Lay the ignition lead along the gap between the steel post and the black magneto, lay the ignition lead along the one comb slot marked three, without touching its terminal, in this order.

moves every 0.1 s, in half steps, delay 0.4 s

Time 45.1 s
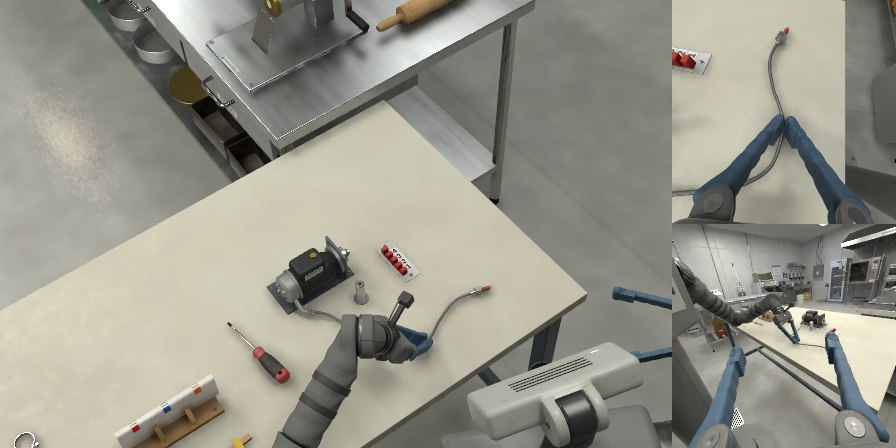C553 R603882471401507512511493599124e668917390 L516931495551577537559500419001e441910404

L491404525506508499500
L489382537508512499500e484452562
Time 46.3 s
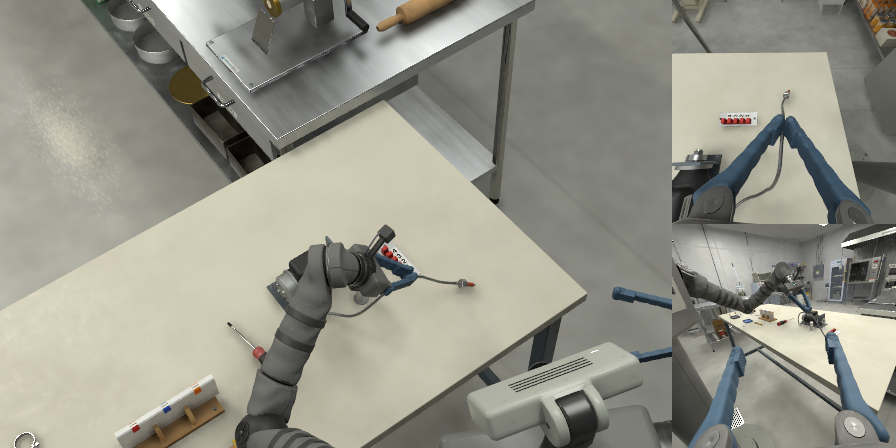C553 R603882471401507512511493599124e668917390 L508891517560571536540513409000e438888429

hold
hold
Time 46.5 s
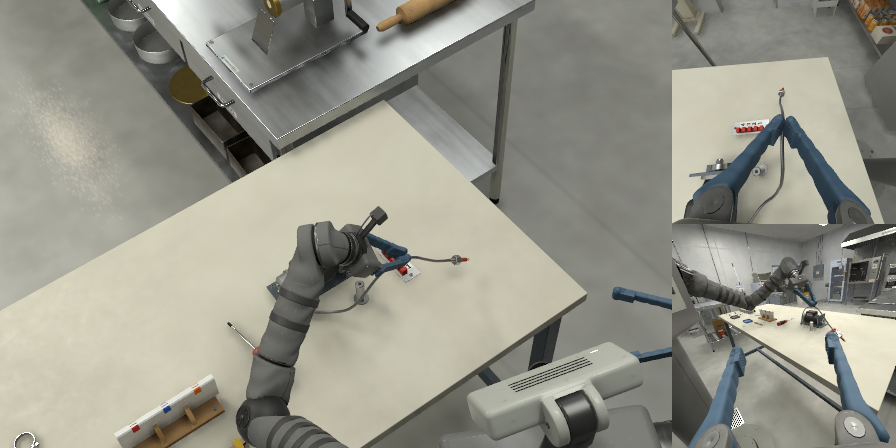C553 R603882471401507512511493599124e668917390 L506886523562570535535516408000e439884433

hold
hold
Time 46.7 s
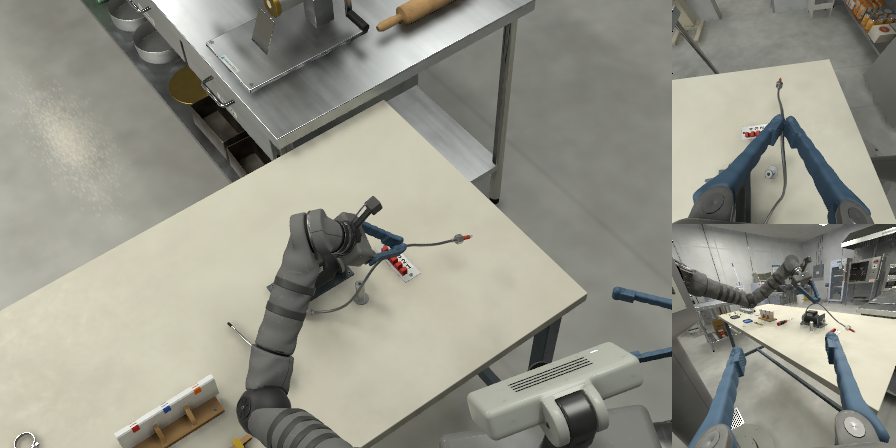C553 R603882471401507512511493599124e668917390 L505884526563569536533518407000e439882435

hold
hold
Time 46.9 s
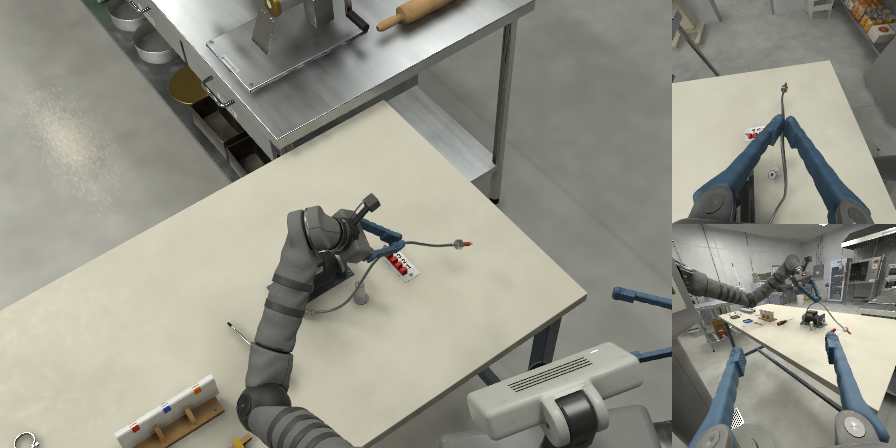C553 R603882471401507512511493599124e668917390 L504884526564568535533518407000e439882435

hold
hold
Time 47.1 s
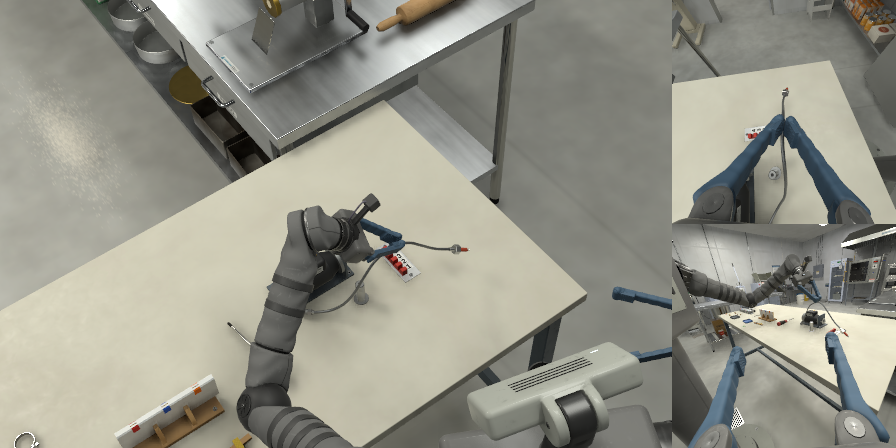C553 R603882471401507512511493599124e668917390 L504884526564568536533518407000e439882435

hold
L495498511502502500500
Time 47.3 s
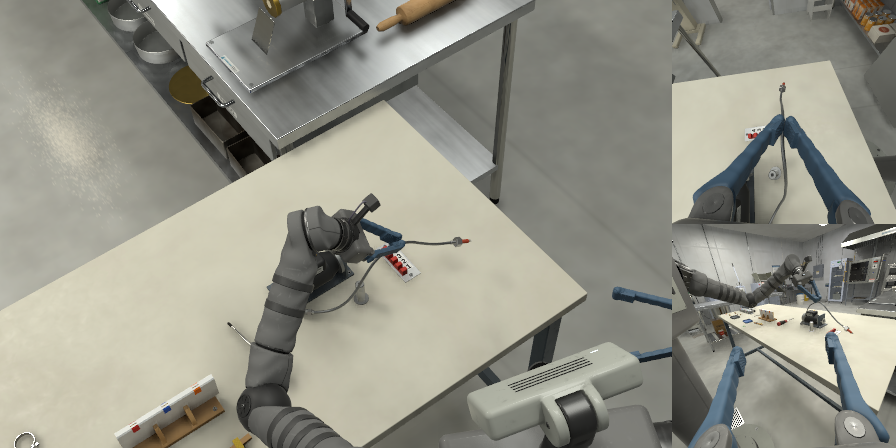C553 R603882471401507512511493599124e668917390 L504884526564568536533518407000e439882435

L485498524502504502500
L469496551506508503500
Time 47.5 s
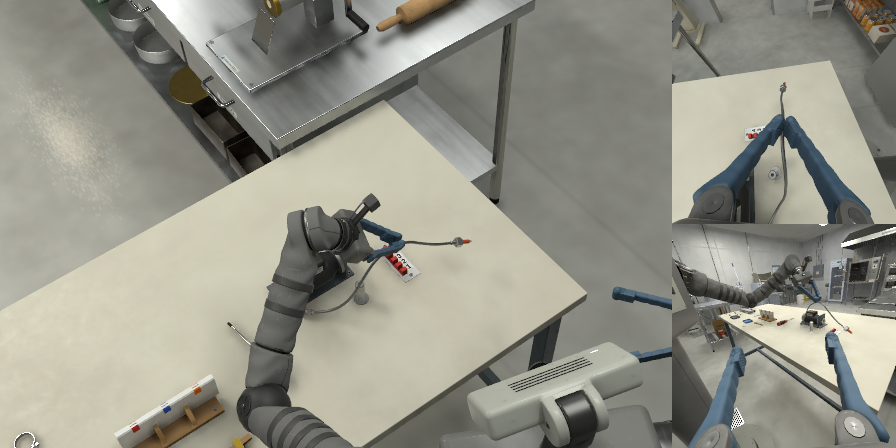C553 R603882471401507512511493599124e668917390 L504884526564568536533518407000e439882435

L455494571508512503500
L448500590510516503500
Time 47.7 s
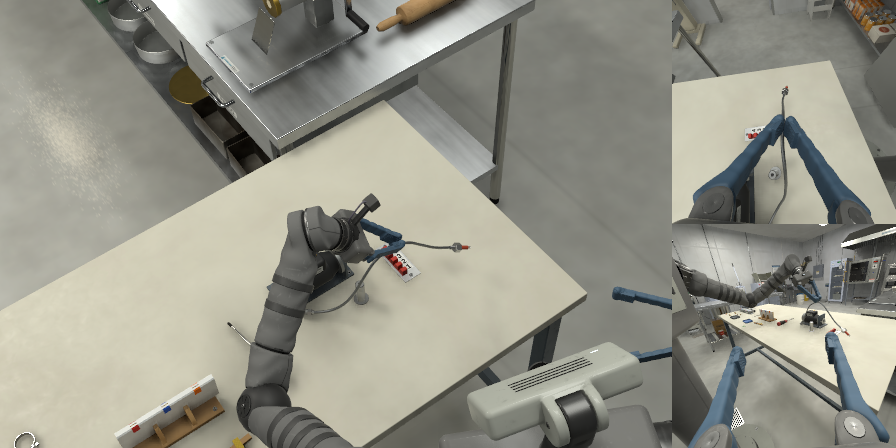C553 R603882471401507512511493599124e668917390 L504884527564568536533518407000e439882435

L451510599510516503500e543444560
L474532597510514503500
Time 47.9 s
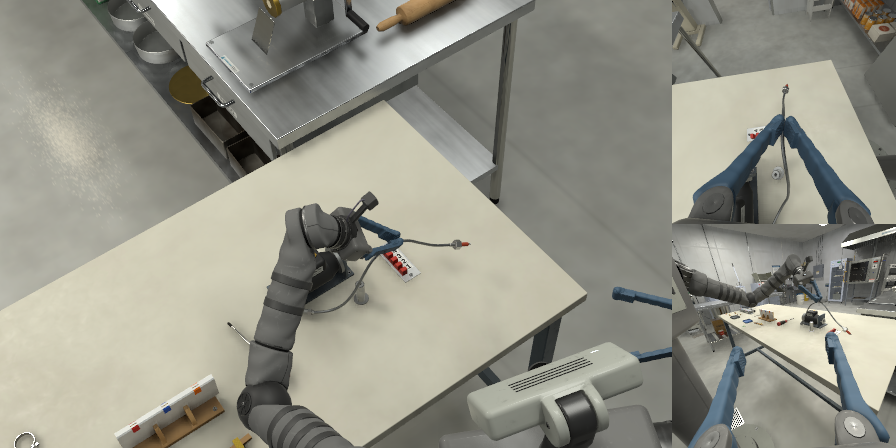C553 R603882471401507512511493599124e668917390 L502884530564569535531519407000e440880437

L499556589508510503500
L525576572
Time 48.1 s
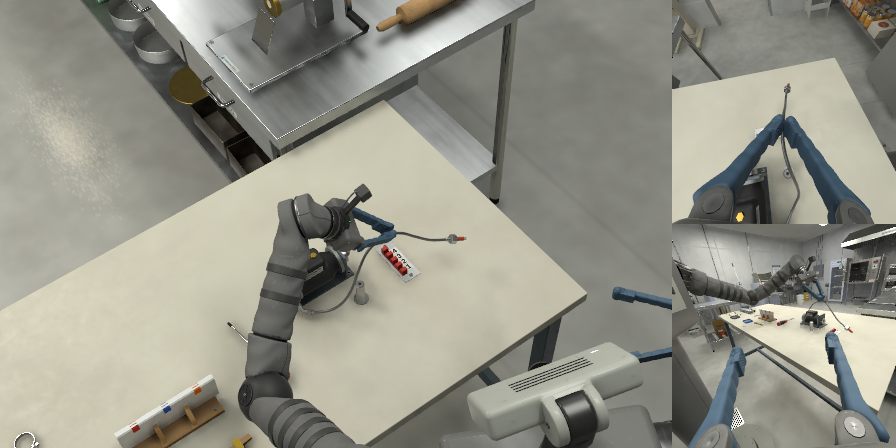C553 R603882471401507512511493599124e668917390 L498884537565568534527521406000e441875441

L541590556
L551600541
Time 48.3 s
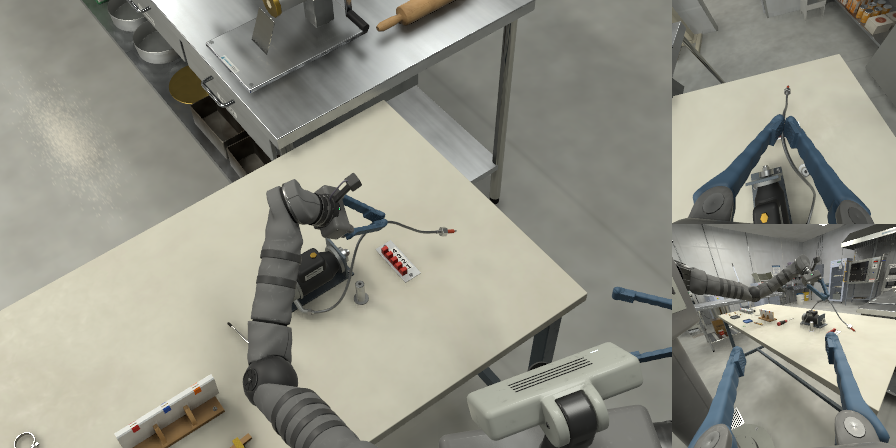C553 R603882471401507512511493599124e668917390 L495885545566568532522524405000e446871446

L553604529
L552606517
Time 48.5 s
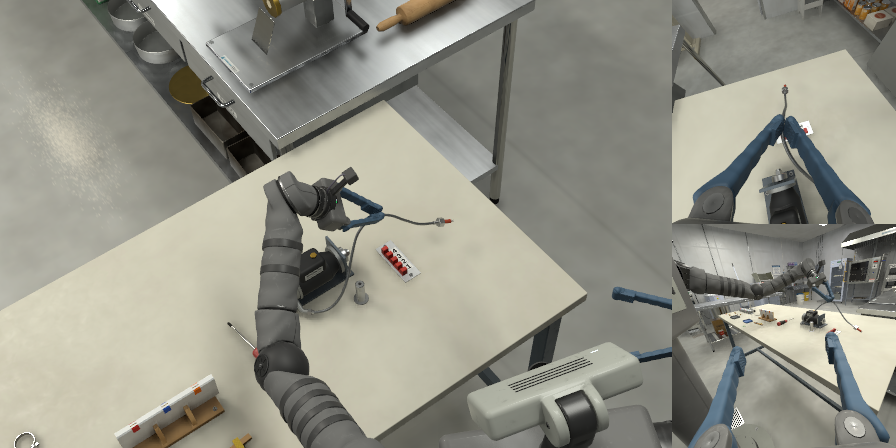C553 R603882471401507512511493599124e668917390 L496891551567567531519525405000e451869450

L548604506
L540590501
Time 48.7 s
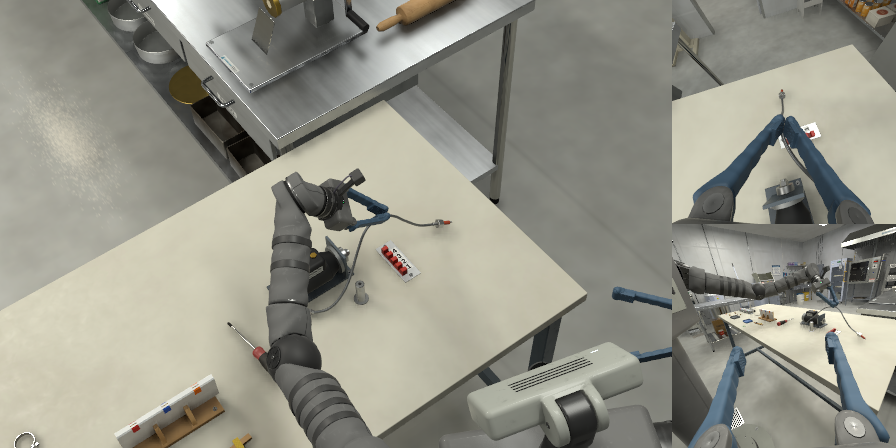C553 R603882471401507512511493599124e668917390 L500899555567568532519525405000e456870452

L533574498
L520550499
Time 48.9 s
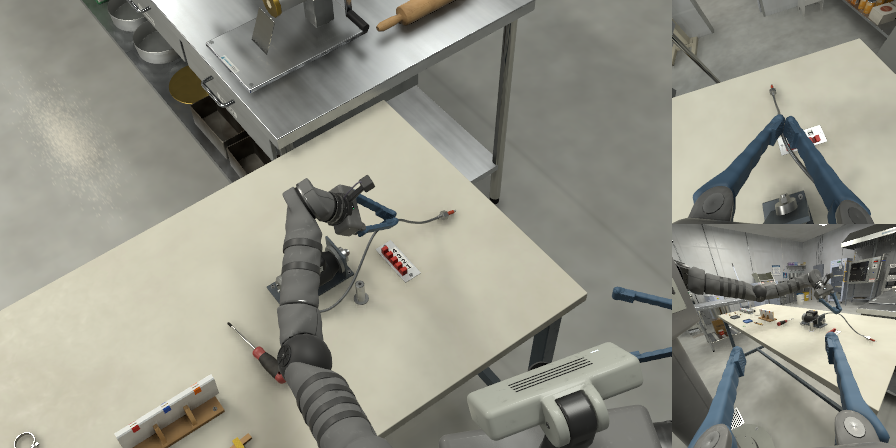C553 R603882471401507512511493599124e668917390 L504907557566568532519526405000e460873453

L512530500
L506516501
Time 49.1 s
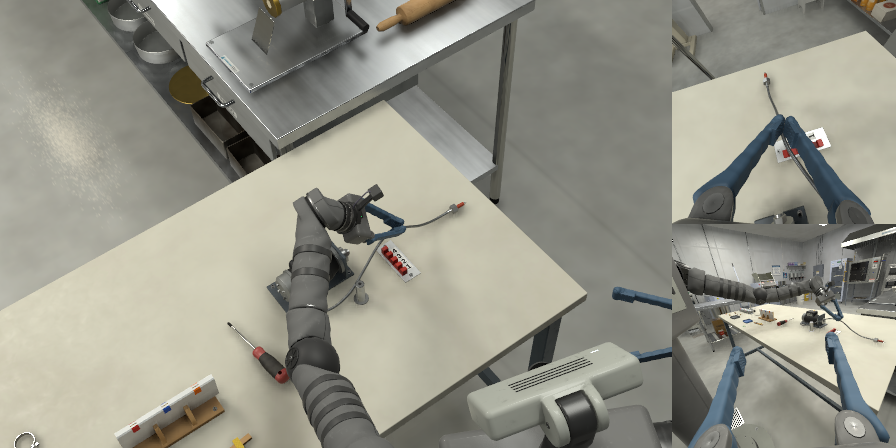C553 R603882471401507512511493599124e668917390 L508915557566568532519526405000e463877453

hold
hold
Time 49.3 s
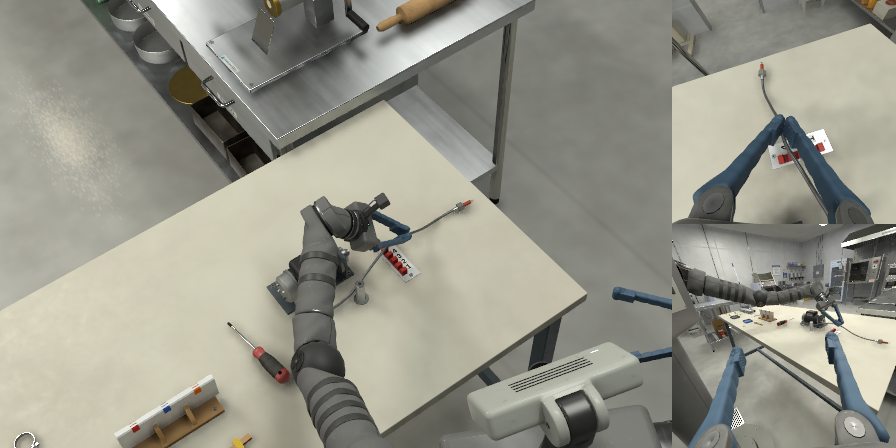C553 R603882471401507512511493599124e668917390 L510920557566568532520526405000e465879452

hold
hold
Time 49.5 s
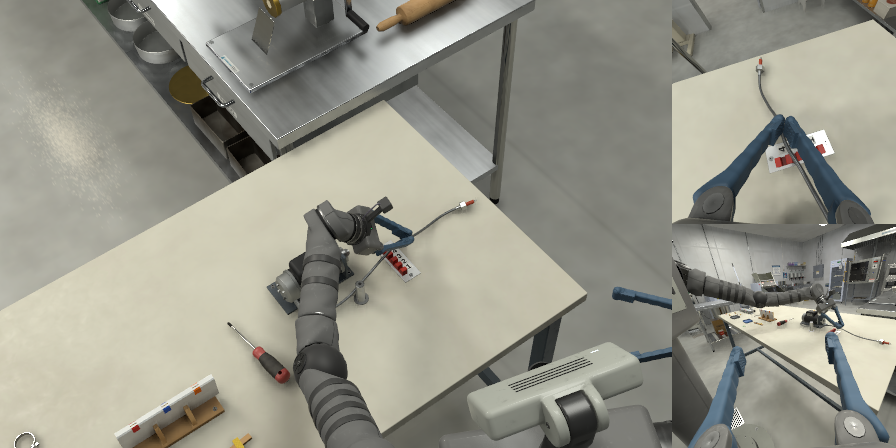C553 R603882471401507512511493599124e668917390 L511922557566568532520526405000e465880452

L500502502
L501506506
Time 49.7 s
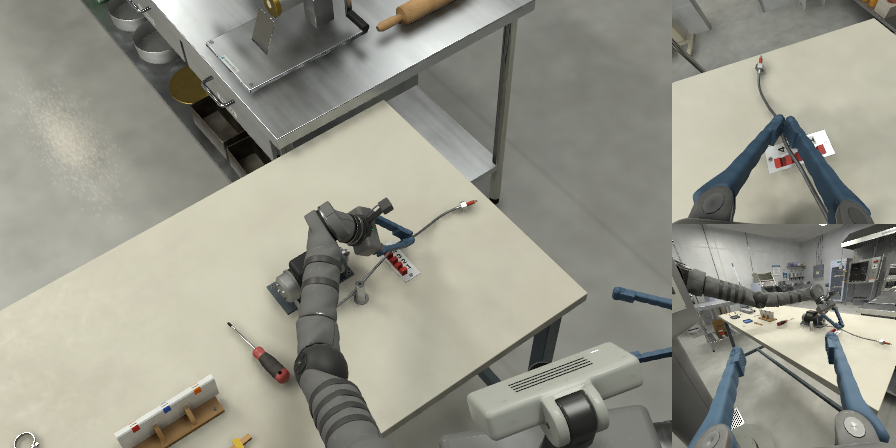C553 R603882471401507512511493599124e668917390 L511922557566568532520526406000e465880452

L503516508
L505528507
L507536505
L508538501
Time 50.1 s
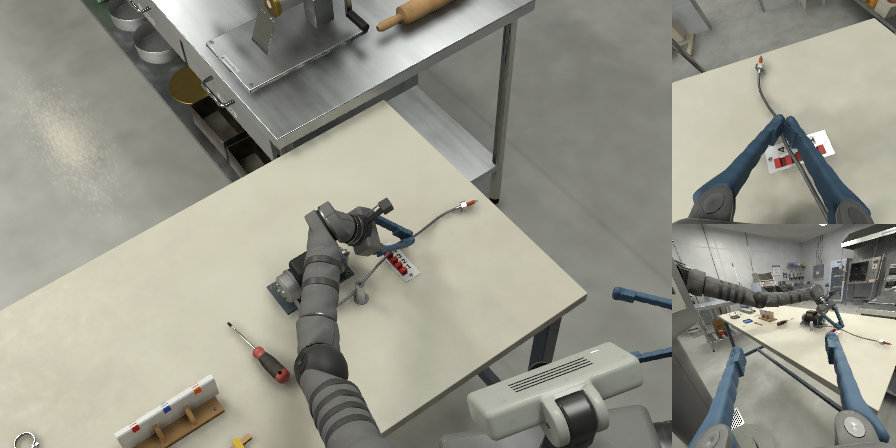C553 R603882471401507512511493599124e668917390 L511923557566568532520526406000e466879453

L510530497
L511522493e509522493
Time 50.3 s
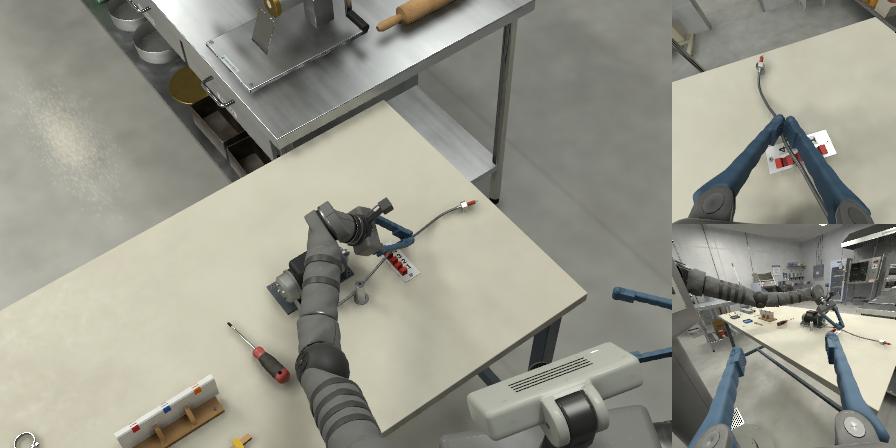C553 R603882471401507512511493599124e668917390 L511924558566568532520526405000e467879453

L515514492
L515508490
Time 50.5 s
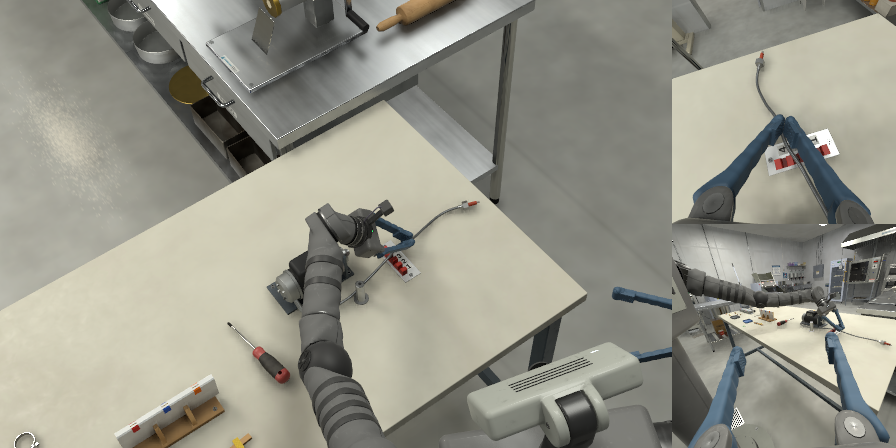C553 R603882471401507512511493599124e668917390 L511927558566568532520526405000e468879454

L513506492
hold
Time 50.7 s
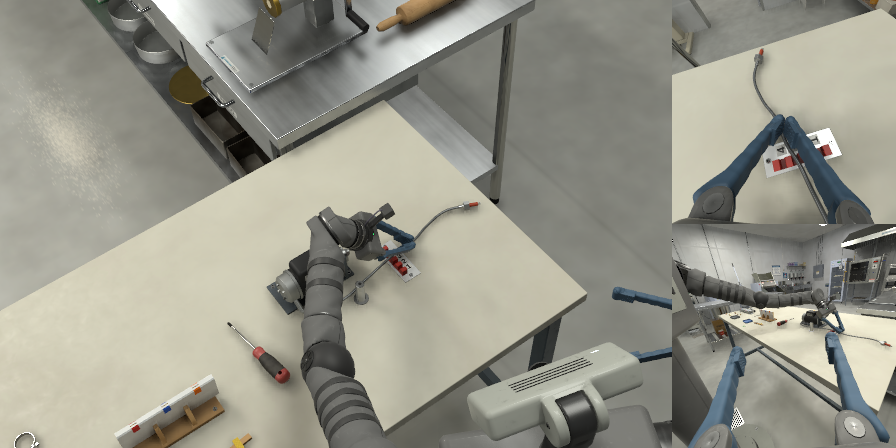C553 R603882471401507512511493599124e668917390 L512929558566568532520526405000e469881453

hold
hold
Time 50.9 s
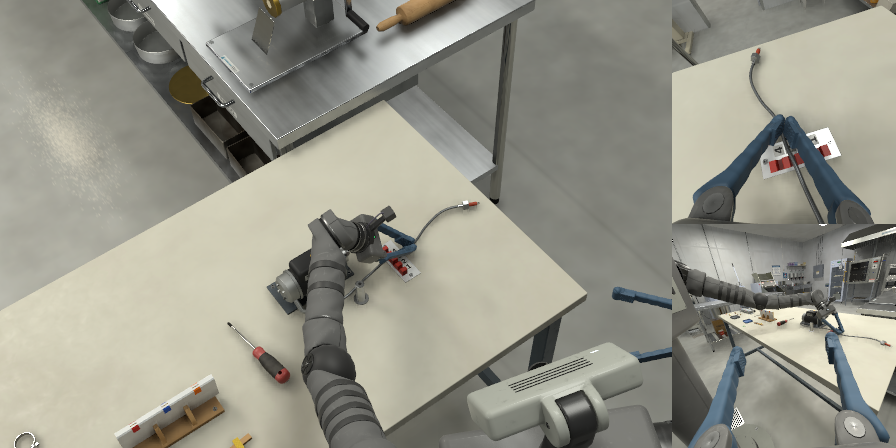C553 R603882471401507512511493599124e668917390 L512930557566568533520526406000e469883452

L501500496
L497498494500500498513
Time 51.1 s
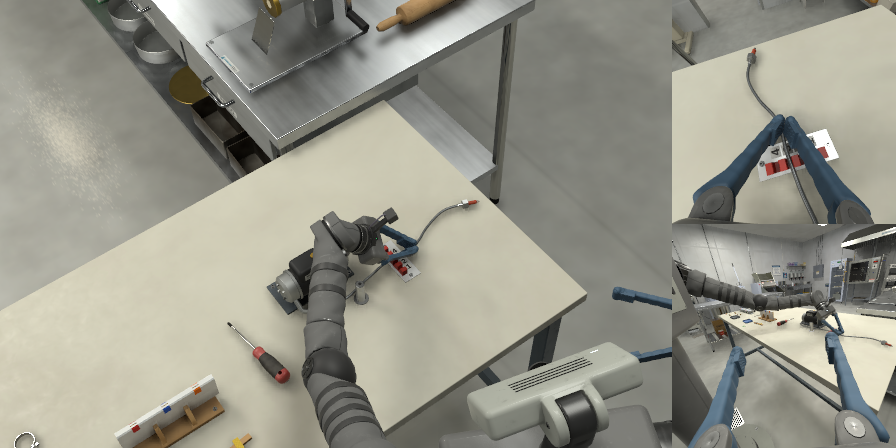C553 R603882471401507512511493599124e668917390 L513930556566568533520526406000e468884452

hold
hold
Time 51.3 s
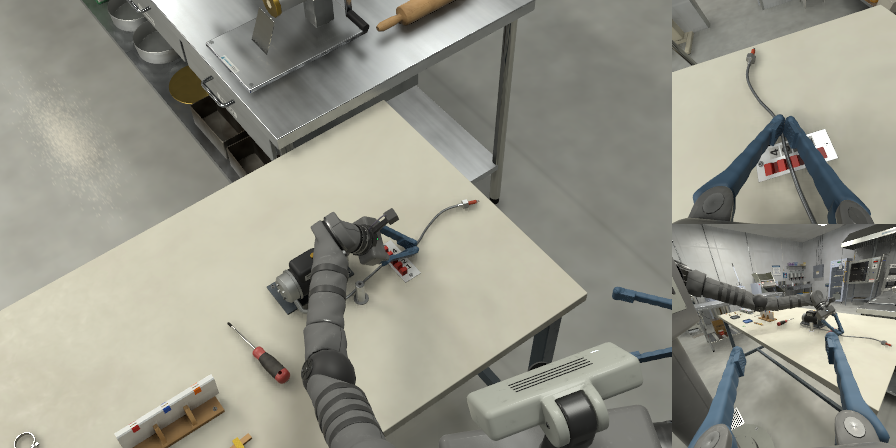C553 R603882471401507512511493599124e668917390 L513930556566568533520526406000e468884451

hold
hold
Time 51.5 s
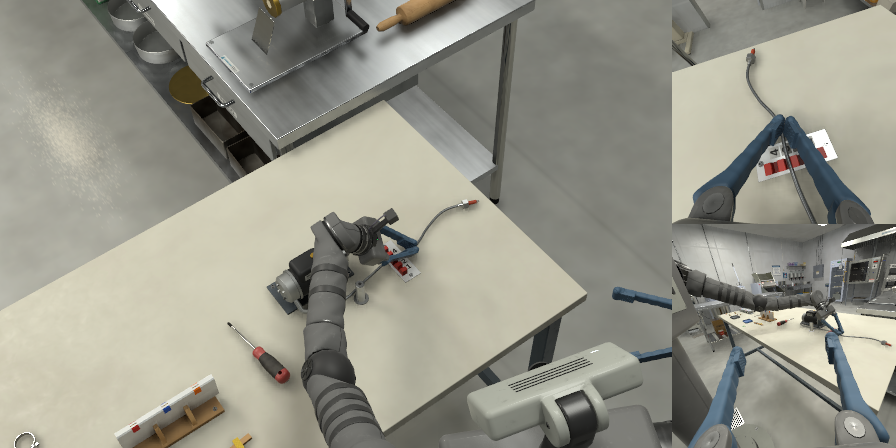C553 R603882471401507512511493599124e668917390 L513930556566568533520526406000e468884451

hold
L500500498500502500523
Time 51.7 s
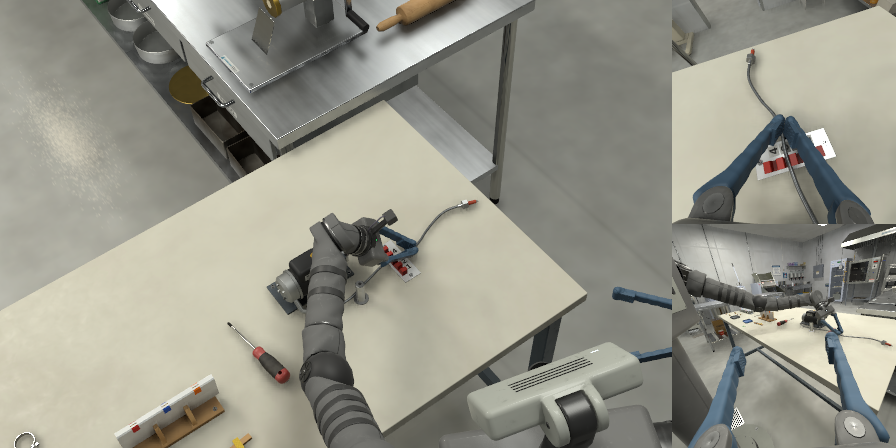C553 R603882471401507512511493599124e668917390 L513930556566567533520526406003e467885451

L500496498
L501492496498500500520
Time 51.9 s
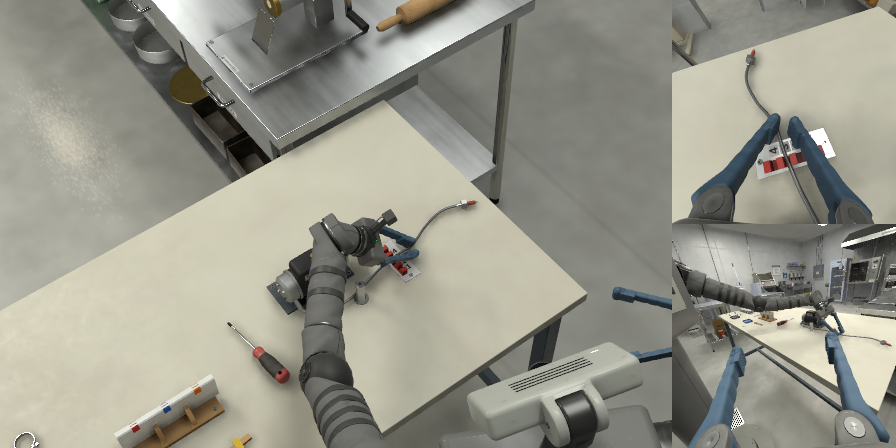C553 R603882471401507512511493599124e668917390 L513930556566567533520526406013e467885451

L499482494
L497466492498500502514
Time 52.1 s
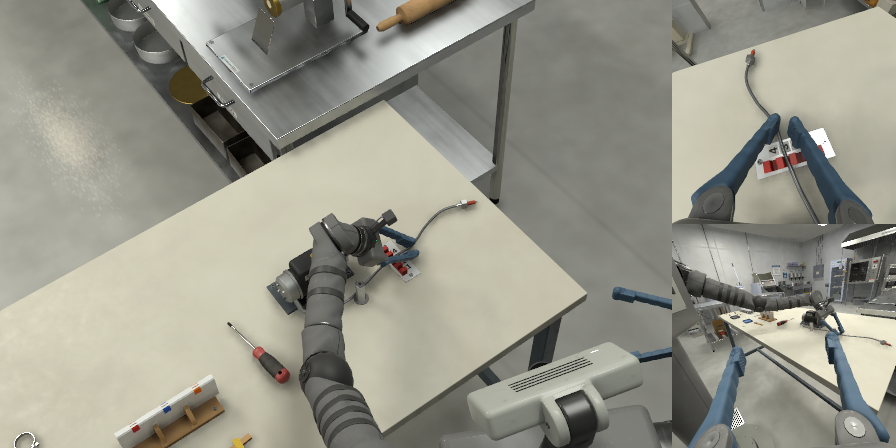C553 R603882471401507512511493599124e668917390 L513929556566567533520527406025e467884451

L495430491
L498400486500500500516
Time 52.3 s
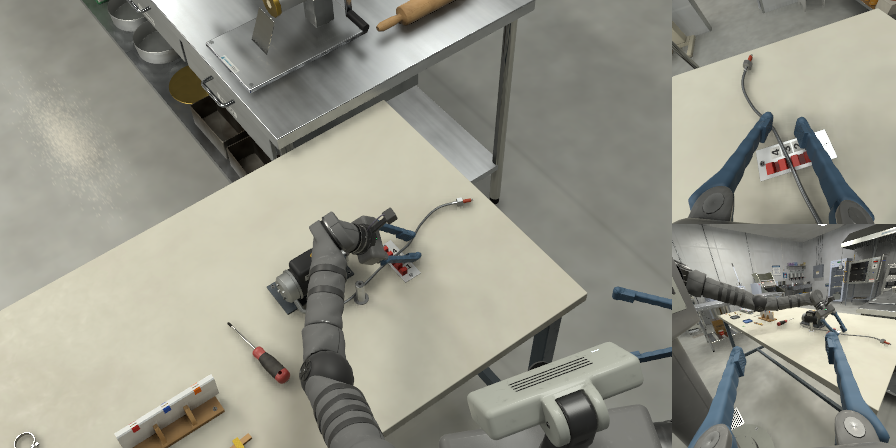C553 R603882471401507512511493599124e668917390 L513928556567567533519527406044e467884451

L498378471
L497372459498500500513
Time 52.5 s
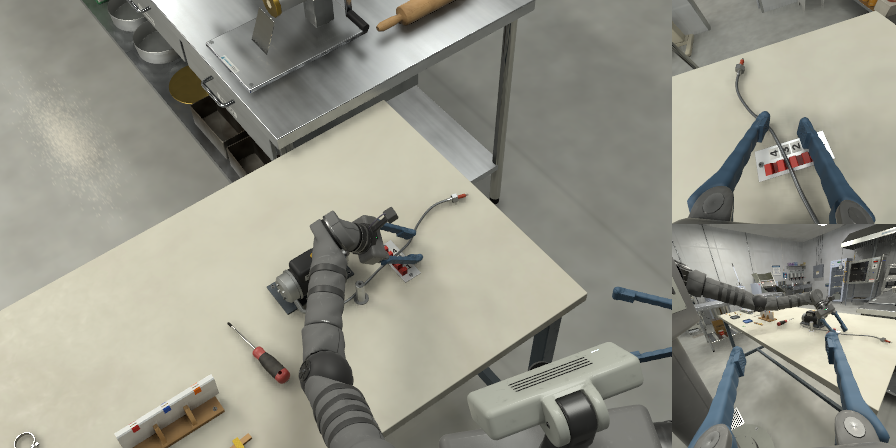C553 R603882471401507512511493599124e668917390 L513927555566567533520526406058e466884451

L496380451e450484484
L496394453500502498504
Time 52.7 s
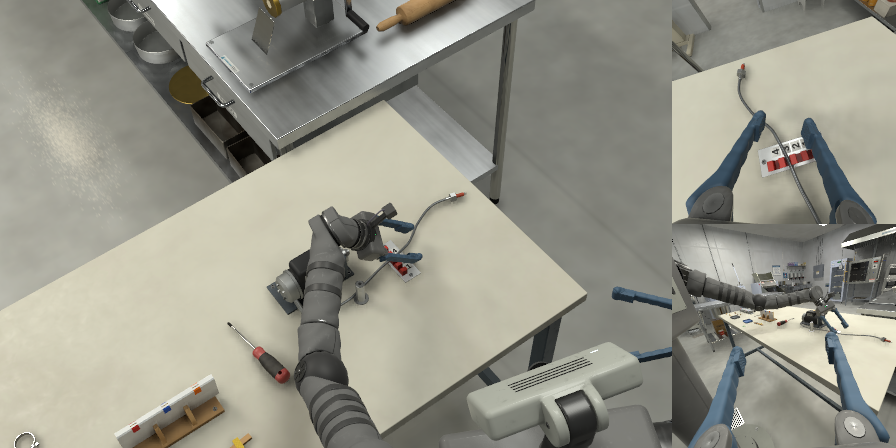C553 R603882471401507512511493599124e668917390 L513920555566568533520527406073e463883450

L497420461500502498500
L499444474
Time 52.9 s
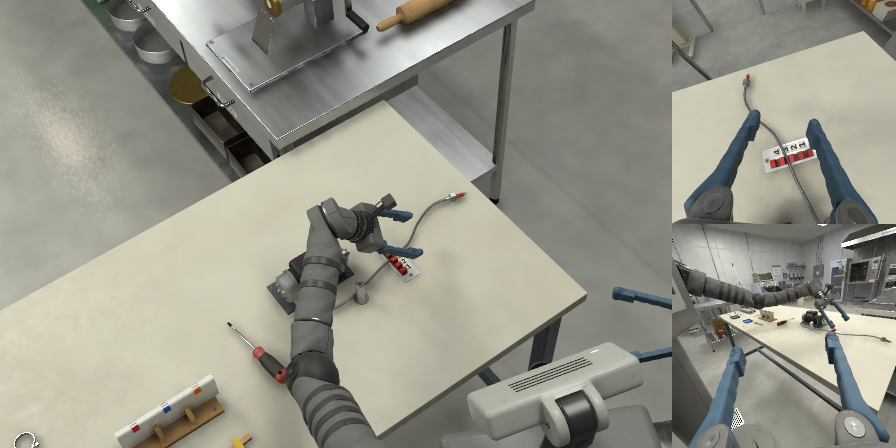C553 R603882471401507512511493599124e668917390 L512909552566568533520527406086e459881449

L500470486
L501486494
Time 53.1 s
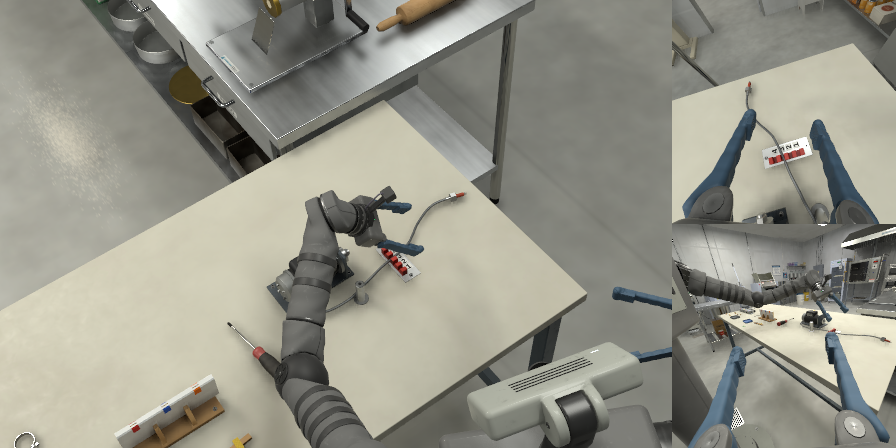C553 R603882471401507512511493599124e668917390 L512900548566568533520526406090e455880447

hold
hold
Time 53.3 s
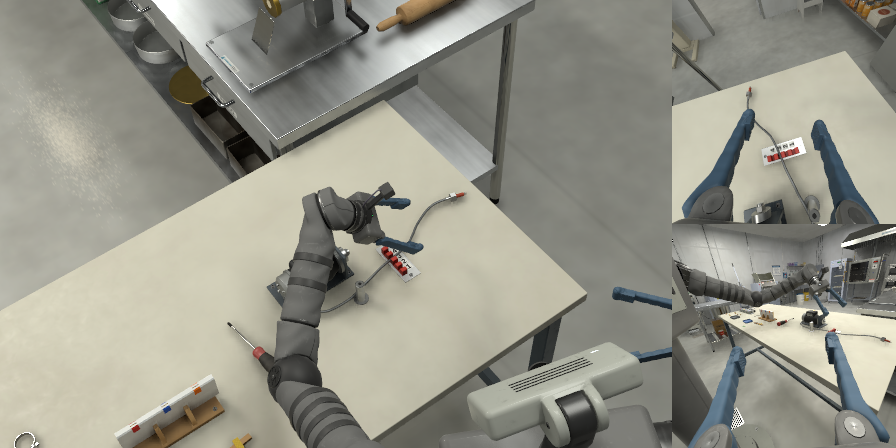C553 R603882471401507512511493599124e668917390 L512894545566567533520527406090e452879447

hold
hold
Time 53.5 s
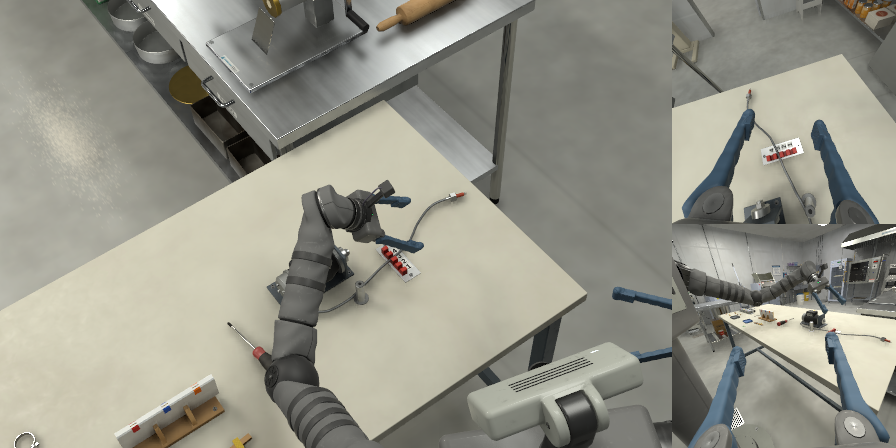C553 R603882471401507512511493599124e668917390 L512893544566567533520526406090e452878447

hold
hold
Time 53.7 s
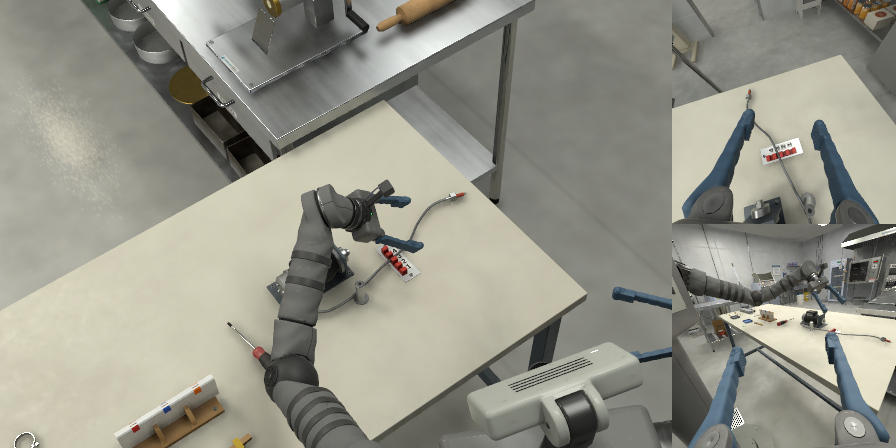C553 R603882471401507512511493599124e668917390 L512892544566567533520526406090e452878447

hold
hold
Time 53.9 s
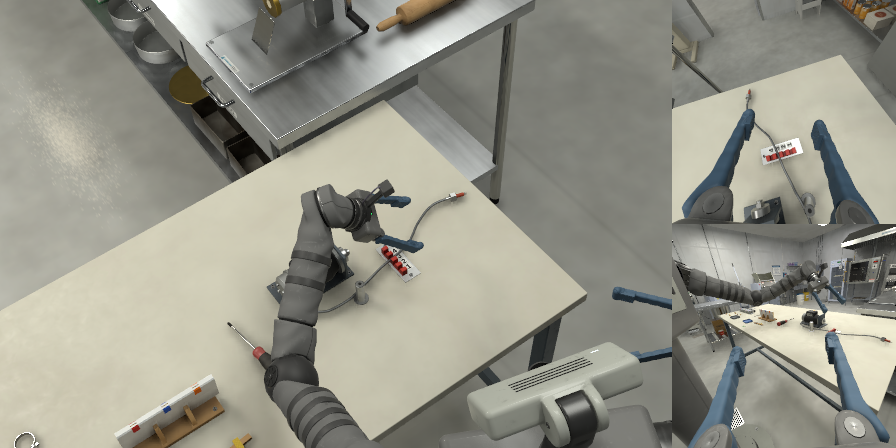C553 R603882471401507512511493599124e668917390 L512892544566567532520526406090e452878447

hold
hold
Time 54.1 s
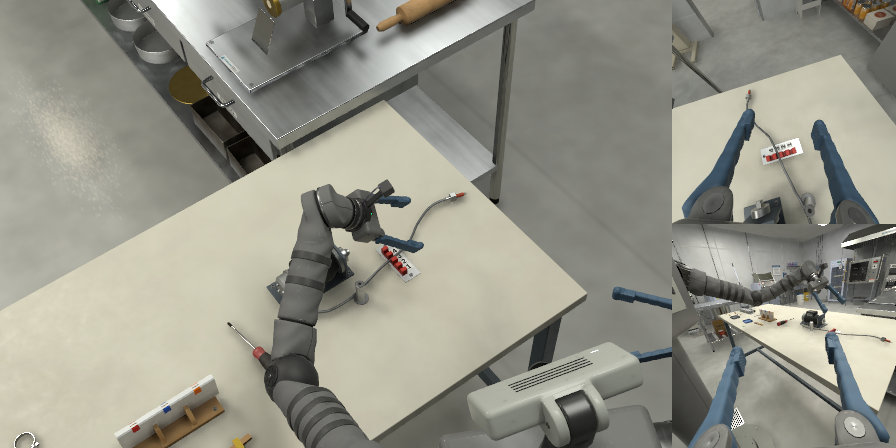C553 R603882471401507512511493599124e668917390 L512892544566567532520526406090e452878447

hold
hold
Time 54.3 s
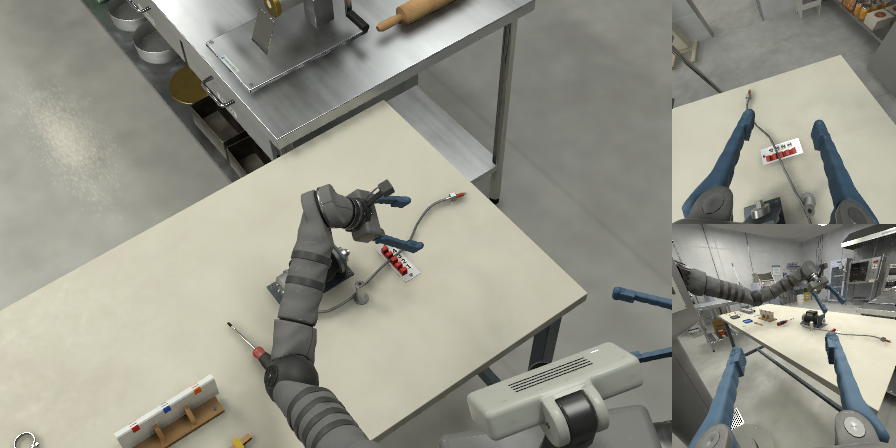C553 R603882471401507512511493599124e668917390 L512892544566567532520526406090e452878447

done
